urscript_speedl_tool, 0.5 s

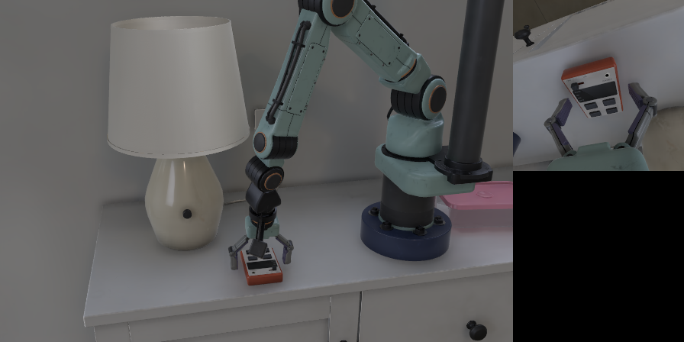R -1 505 810, -4 97 26, -99 0 -17, 82. Camera 522, -1 38 93, 100 2 0

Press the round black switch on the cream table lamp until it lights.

speedl(in_tool([-0.006, 0.013, -0.040, 0.00, -0.08, -0.02]), a=5)
rq_move(132)
